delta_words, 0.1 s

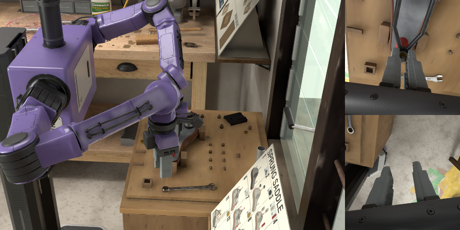R -19 756 954, 0 100 0, 36 0 -93, 34. L 3 868 1252, 0 100 0, 100 0 -3, 12. Base. Camera 1793, 0 53 85, 100 -1 0

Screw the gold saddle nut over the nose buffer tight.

R right 0 L right 0 cw 12 close 12 B500500500
